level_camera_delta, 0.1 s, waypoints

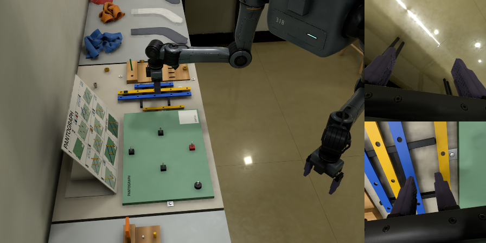R -119 1133 1465, 0 100 -1, 9 -1 -100, 32. L 473 1092 889, 0 100 0, 65 0 -76, 94. Base. Camera 1220, 0 67 74, 100 0 0

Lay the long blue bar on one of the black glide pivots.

R485510530501501500500 L500500500 B500500500
